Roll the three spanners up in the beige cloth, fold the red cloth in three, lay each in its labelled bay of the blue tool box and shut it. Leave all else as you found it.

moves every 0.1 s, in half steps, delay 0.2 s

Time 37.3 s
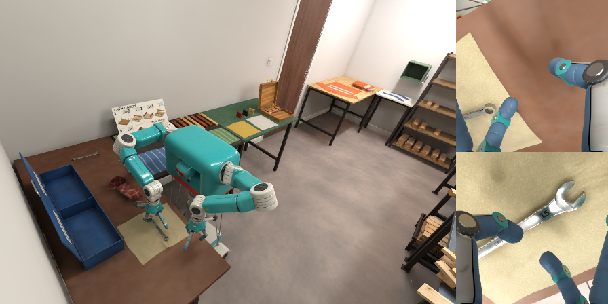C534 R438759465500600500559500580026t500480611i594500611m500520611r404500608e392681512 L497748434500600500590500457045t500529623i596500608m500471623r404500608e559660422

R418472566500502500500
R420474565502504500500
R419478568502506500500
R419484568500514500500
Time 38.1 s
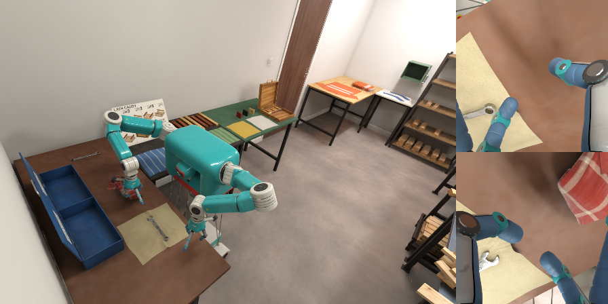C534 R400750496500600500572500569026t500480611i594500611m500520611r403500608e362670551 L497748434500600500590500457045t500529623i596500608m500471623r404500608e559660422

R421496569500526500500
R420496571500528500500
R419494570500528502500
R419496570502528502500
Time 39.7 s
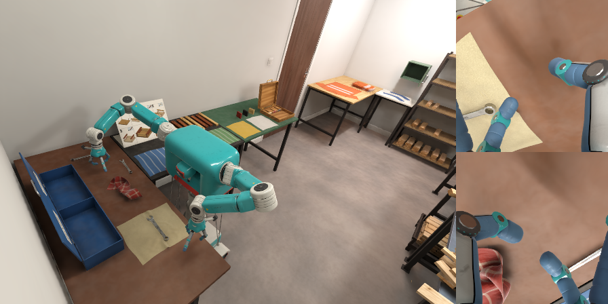C534 R334751551500600500572500570026t500480611i594500611m500520611r403500608e364674613 L497748434500600500590500457045t500529623i596500608m500471623r404500608e559660422

R439506555500422500500e500500502
R439504555500422500500
R439504555498422500500
R441506554500422500500
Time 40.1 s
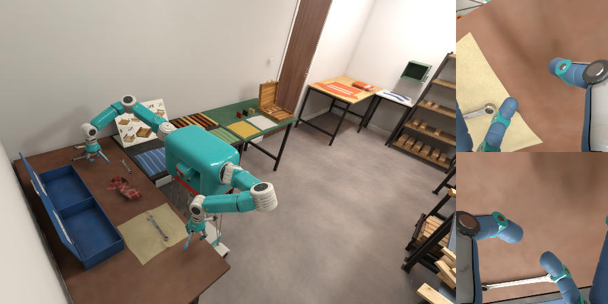C534 R321752563500600500521499598026t500480611i594500611m500520611r403500608e365674615 L497748434500600500590500457045t500529623i596500608m500471623r404500608e559660422

R439506555500420500500
R439506555500422500500
R439506555500422500500
R439504555500422500500
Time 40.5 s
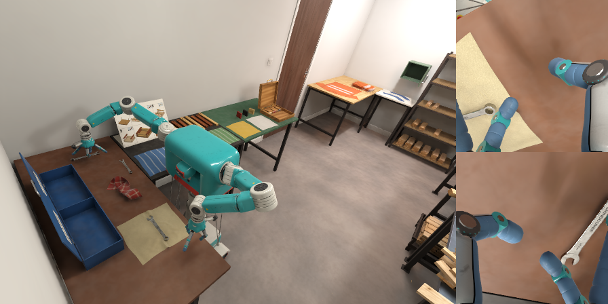C534 R307754575500600500463500593026t500480611i594500611m500520611r403500608e364676614 L497748434500600500591500457045t500529623i596500608m500471623r404500608e559660422

R442506552500424500500
R456518541500440500500
R470526529500460500500
R485518516500480500500
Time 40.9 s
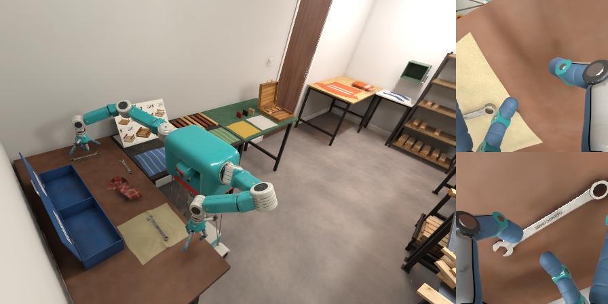C534 R294756587500600501420500560026t500480611i594500611m500520611r403500608e360681609 L497748434500600500590500457045t500529623i596500608m500471623r404500608e559660422

hold
hold
hold
hold
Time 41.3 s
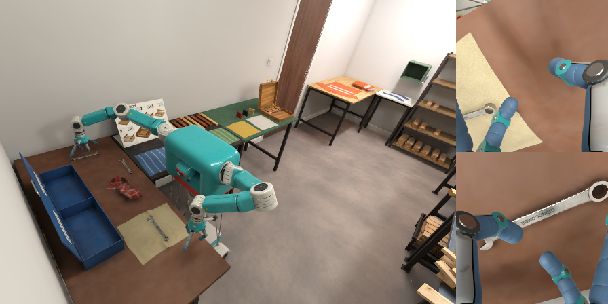C534 R291760589500600500413500549026t500480611i594500611m500520611r403500608e358685606 L497748434500600500591500457045t500529623i596500608m500471623r404500608e559660422

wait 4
R500516500500502500500
R500536500500506500500
R500544500500508500500e495516485
R500540500500506500500
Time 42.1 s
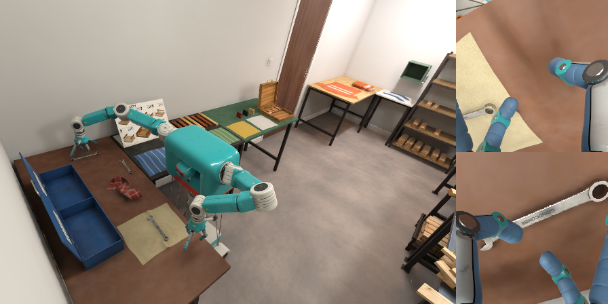C534 R291761589500600501413500549026t500480611i594500611m500520611r403500608e358686606 L497748434500600500590500457045t500529623i596500608m500471623r404500608e559659422

R500532500500504500500
R500528502
R500520502
R502514500
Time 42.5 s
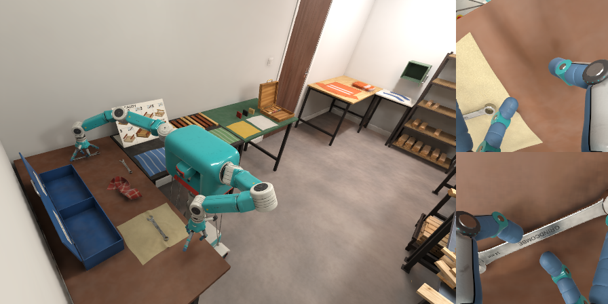C534 R291771589500600501416500554026t500480611i594500611m500520611r403500608e357690602 L497748434500600500590500457045t500529623i596500608m500471623r404500608e559660422

R502508500
Ri502500498
R500500502
Ri502500498
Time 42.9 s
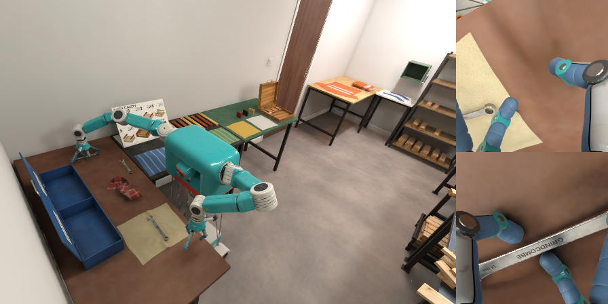C534 R291774589500600500416500554026t500481611i594500610m500520611r403500608e356692602 L497748434500600500590500457045t500529623i596500608m500471623r404500608e559659422

R500500502500502500500t500504500m500496500
hold
R500500502500500500500t500504500m500495500
Rt500504500m500496500
Rm500496500
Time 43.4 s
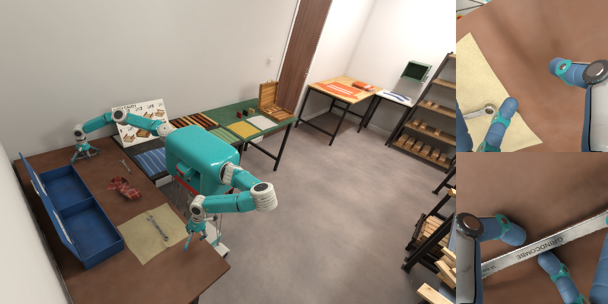C534 R291774589500600500416500554019t500484611i594500610m500517611r403500608e356692602 L497748434500600500591500457045t500529623i596500608m500471623r404500608e559660422

Rt500504500m500496500
Rt500504501m500498501
Rt500501499m500497498r501500501
Rt500503497i499500500m500493495r505500504
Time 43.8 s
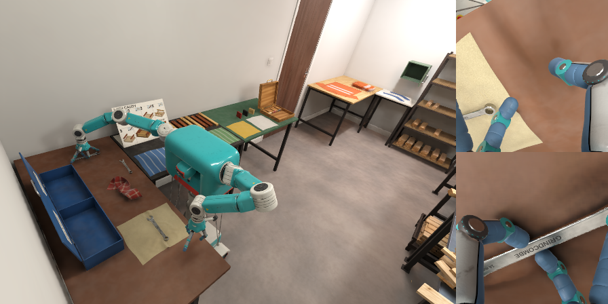C534 R291774589500600500416500554012t500488611i594500610m500514611r403500608e356692602 L497748434500600500590500457045t500529623i596500608m500471623r404500608e559659422

Rt500505495i496500503m500489492
R502498500t500505496i494500505m500491494r505500504
R502490502t500505497i494500505m500492496r505500504
R500482502t500502499m500496498r505500504
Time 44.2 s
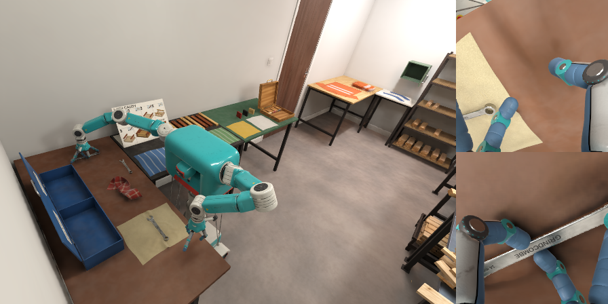C534 R291774589500600500416500554010t500489610i592500612m500512610r407500611e356692602 L497748434500600500590500457045t500529623i596500608m500471623r404500608e559659422

R500472502i498500501r505500504
R500462500i501500499r506500504
R502448500t500503498m500496498r503500502
R502440502
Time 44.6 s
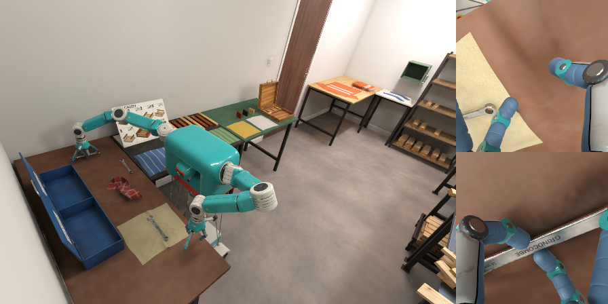C534 R291770589500600500416500554010t500488610i587500616m500512610r412500615e357690603 L497748434500600500590500457045t500529623i596500608m500471623r404500608e559660422

R502458502
R500482502t500504498m500494497r501500500
Rm500493496r502500501
Rt500505497i502500499m500492495r503500502
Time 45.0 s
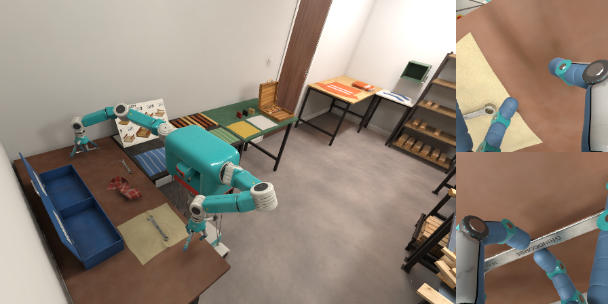C534 R291761589500600500416500554010t500489610i587500616m500512611r414500616e358685605 L497748434500600500591500457045t500529623i596500608m500471623r404500608e559659422

R507494496500502500500i501500499m500491494r504500502
R534480480500510500500t500506496m500490493r505500503
R561466464500520500500i499500501m500489493r505500503
R576460456500524502500t500507496i496500503r505500502
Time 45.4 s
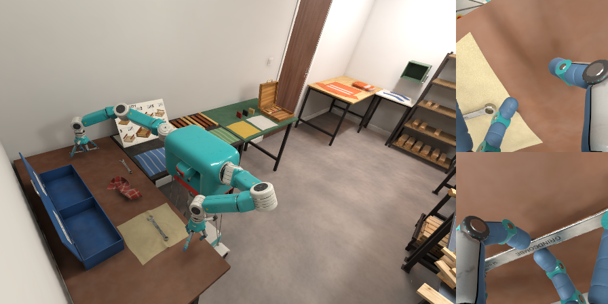C534 R292761588500600500417500555010t500489611i587500616m500512611r418500618e358685605 L497748434500600500590500457045t500529623i596500608m500471623r404500608e559659422

R580464453500526500500
R581470449500528500500t500504498i499500501m500492495r502500501
R584476444500530500500t500502499i502500498m500494496r497500499
R586484444500532500500i504500497r495500498
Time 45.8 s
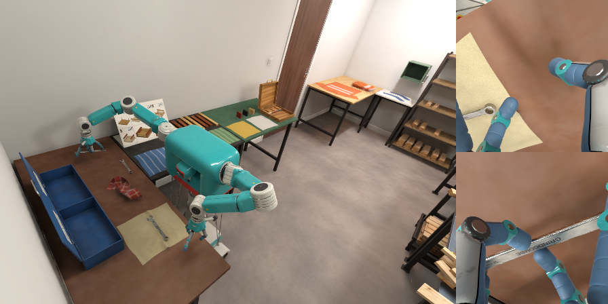C534 R308753578500600500428500570009t500490611i585500618m500512612r423500621e365677616 L497748434500600500590500457045t500529623i596500608m500471623r404500608e559659422

R587490441500534498500i505500497m500493495r494500497
R587492439500534498500
R587492439500534500500t500503498i504500497r496500498
R589492439500534500500
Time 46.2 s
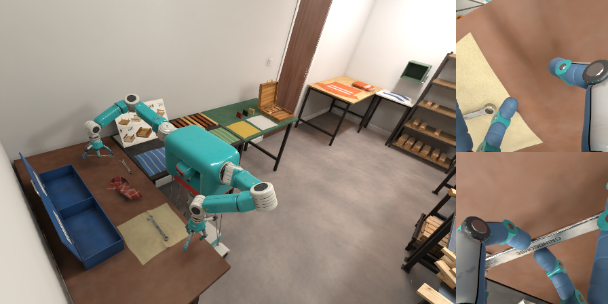C534 R327750566500600500447500585009t500489611i587500616m500512612r417500618e368674621 L497748434500600500590500457045t500529623i596500608m500471623r404500608e559659422

R587492439500534500500
R587494439500534500500r499500499e485490471
R584496438500534500500i499500501m500492494
R584494436500532500500t500504497i498500501m500491493r501500500
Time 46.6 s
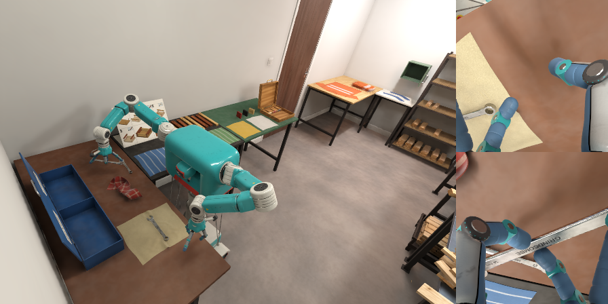C534 R349749550500600501473499596009t500489611i589500614m500512612r414500617e366673617 L497748434500600500590500457045t500529623i596500608m500471623r404500608e559659422

R584498436500532500500t500505497m500490493r503500502
R582498434498530500500t500505496i498500502m500489492r505500503
R581498432498530500500t500503498i496500503m500493495e476492419
R581498432500530500500i497500502r501500500e478490404
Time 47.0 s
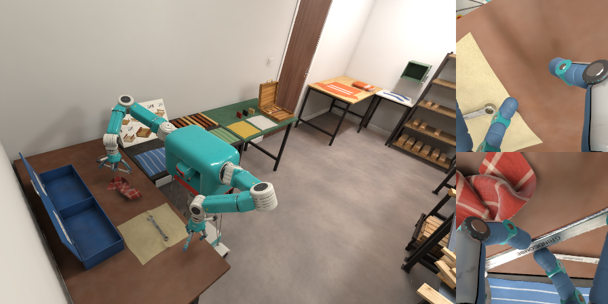C534 R365749538500600501493499600009t500489611i587500616m500512612r416500617e362672608 L497748434500600500591500457045t500529623i596500608m500471623r404500608e559659422

R581498432500530500500i500500499r498500499e483492399
R581498432500530500500i502500498r496500498e489496396
R579500433498530500500i501500499e498496392
R579500433498530500500
